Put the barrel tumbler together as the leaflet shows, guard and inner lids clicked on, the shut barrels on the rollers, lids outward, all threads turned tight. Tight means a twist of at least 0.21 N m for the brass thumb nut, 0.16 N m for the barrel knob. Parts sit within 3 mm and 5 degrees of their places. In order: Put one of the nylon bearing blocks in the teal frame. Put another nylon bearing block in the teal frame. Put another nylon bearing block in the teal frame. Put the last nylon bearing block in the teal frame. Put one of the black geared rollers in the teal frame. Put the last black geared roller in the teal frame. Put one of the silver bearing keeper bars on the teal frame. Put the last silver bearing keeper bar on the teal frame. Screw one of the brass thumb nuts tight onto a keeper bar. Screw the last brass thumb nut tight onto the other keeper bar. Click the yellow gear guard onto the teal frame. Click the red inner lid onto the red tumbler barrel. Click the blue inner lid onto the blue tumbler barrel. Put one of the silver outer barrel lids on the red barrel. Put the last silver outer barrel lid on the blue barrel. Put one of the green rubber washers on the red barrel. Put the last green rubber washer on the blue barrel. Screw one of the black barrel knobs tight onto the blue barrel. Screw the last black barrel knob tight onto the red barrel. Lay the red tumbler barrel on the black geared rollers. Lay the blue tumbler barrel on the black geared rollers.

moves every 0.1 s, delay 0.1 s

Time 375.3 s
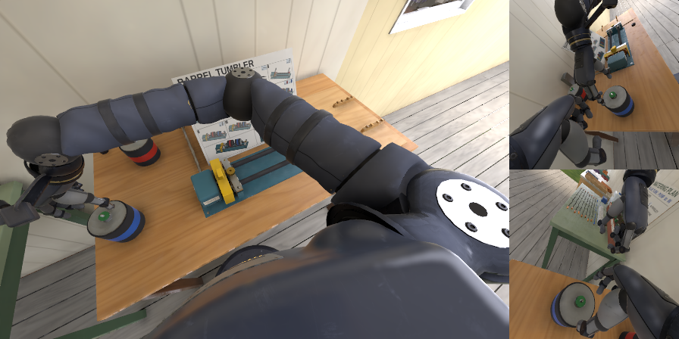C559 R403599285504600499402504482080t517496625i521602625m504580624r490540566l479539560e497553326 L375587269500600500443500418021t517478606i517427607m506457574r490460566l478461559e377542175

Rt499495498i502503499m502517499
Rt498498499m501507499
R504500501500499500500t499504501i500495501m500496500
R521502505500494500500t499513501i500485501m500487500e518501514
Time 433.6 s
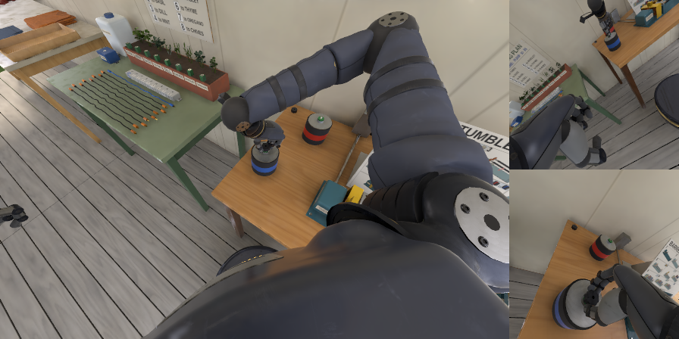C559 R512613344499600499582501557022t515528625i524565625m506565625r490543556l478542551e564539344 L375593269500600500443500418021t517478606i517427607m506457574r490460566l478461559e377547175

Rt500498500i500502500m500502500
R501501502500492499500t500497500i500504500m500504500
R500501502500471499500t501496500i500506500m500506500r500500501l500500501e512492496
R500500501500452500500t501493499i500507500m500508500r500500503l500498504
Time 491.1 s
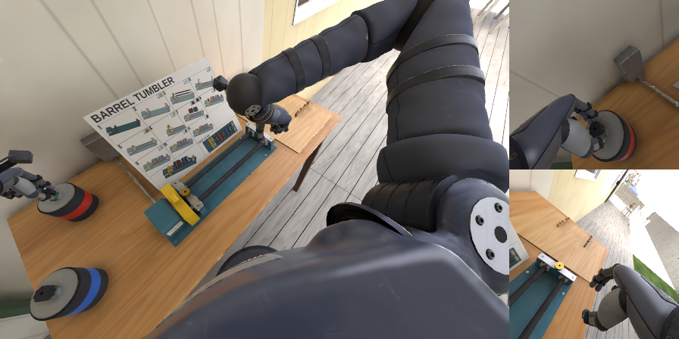C559 R513599344500600500567500574042t515518624i523575625m506575625r490540566l478539560e570527340 L354612301500600499567499425022t517474624i524438626m506437625r490459563l479460557e367551204

L500500499501538500500m500510496l500500498
L499500499501535500500r500499497l500500498
L499500499500534500500
L499500499500534500500r500499497l500499498
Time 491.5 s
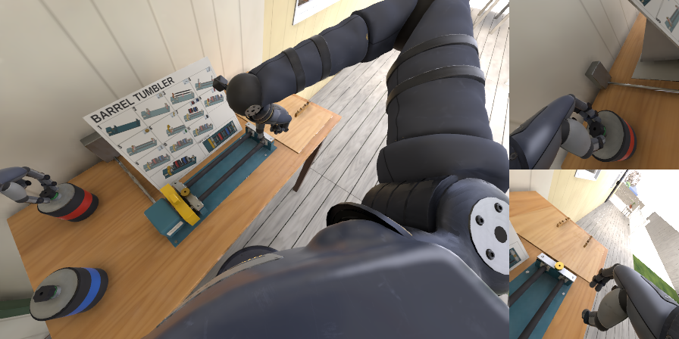C559 R513599344500600500567500574042t515518624i523575625m506575625r490540566l478539560e570527340 L354612301500600500517500401021t516474624i524438626m506437625r490459559l479460554e368551199

L499500499500535499500
L498499499500536499500
L498500499500541500500t499481495r500499498l500499498e496502528
L499500500500549500500
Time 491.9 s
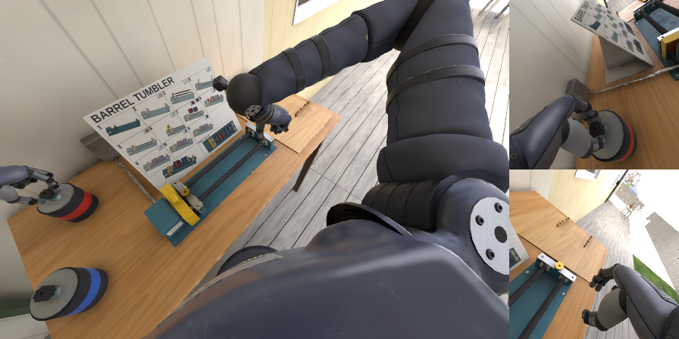C559 R513599344500600500567500574042t515518624i523575625m506575625r490540566l478539560e570527340 L354612301500600499464499407021t516474624i524438626m506437625r490458557l478459552e367552204

L499500501500555500500
L500501502500557499500
L501500503500558499500t498479494i498511496r500499500e508503565
L501500503500558500500
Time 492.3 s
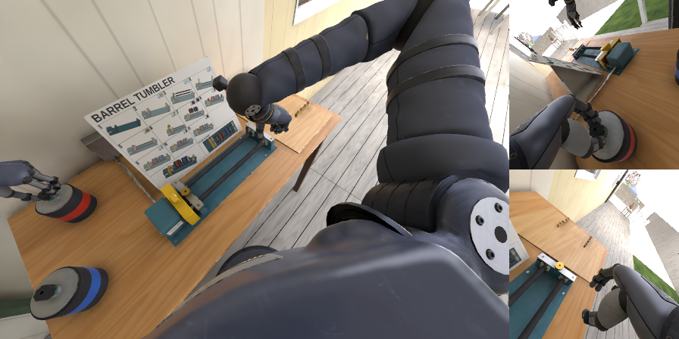C559 R513598344500600500567500574042t515518624i523575625m506575625r490540566l478539560e570527340 L354612301500600500407500462022t516475624i524439626m506438625r490458556l478458551e367555224

R501500501 L501500504500558500500e518496564
L501500503499558500500
L501500503499559500500
L501501502499559500500
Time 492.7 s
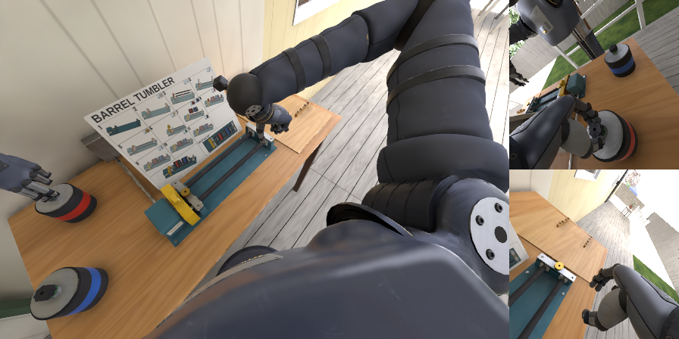C559 R513599344500600500567500574042t515518624i523575625m506575625r490540566l478539560e570527340 L354612300499600501411499546021t515475624i524439625m506438625r490457556l478458551e373554249

L501501503499545500500e508486516
L502501502499522500500
hold
hold
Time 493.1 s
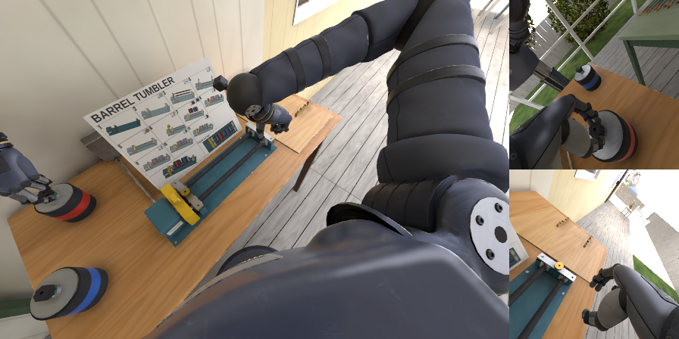C559 R513599344500600500567500574042t515518624i523575625m506575625r490540566l478539560e570527340 L354612300500600500446500584021t515475624i524439625m506438625r490457556l478458551e377550256

Lt499484496i499508498m500506498
R499501501 L502501502t499495499i500503499m500502499
R500501501 Lt500501500i500499500m500499500
L502500502500496500500t500502500i499498500m500498500
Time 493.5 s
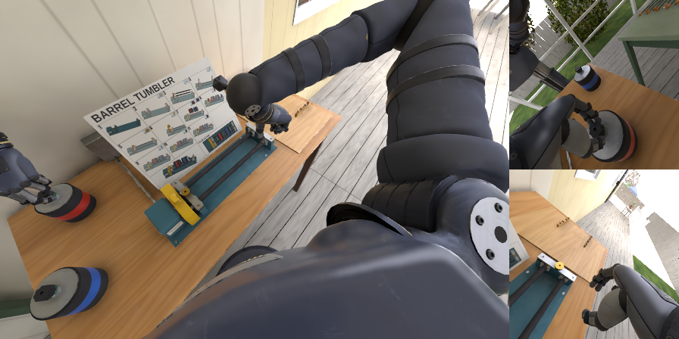C559 R513599344500600500567500574042t515518624i523575625m506575625r490540566l478539560e570527340 L354612300499600500446500584023t515475624i524438626m506437625r490457556l478458551e377550256

L503500502500476500500t499503500i499497500m500497500
L502500502501454500500t499504500i499498500m500496500
L500500501501444500500t500507500i500489499m500490500r500502504l501501504
L499500500500443500500t500504500i500490499r500501503l500501503e484500463
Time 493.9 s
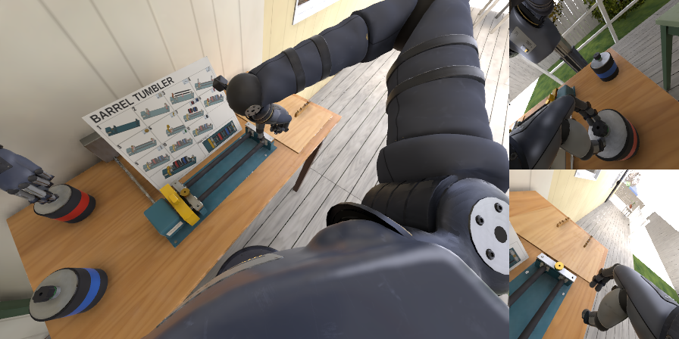C559 R513599344500600500567500574042t515518624i523575625m506575625r490540566l478539560e570527340 L354613301499600500414499551031t515479625i524434626m506433625r490457556l478458551e376552253

L500500499500443499500t500501500i500493500r500502507l501502505
L501499500501442499500i500499500r500501504l500501503
L501498500501442500500r500500504
L500498500501443500500r500500502l500500502
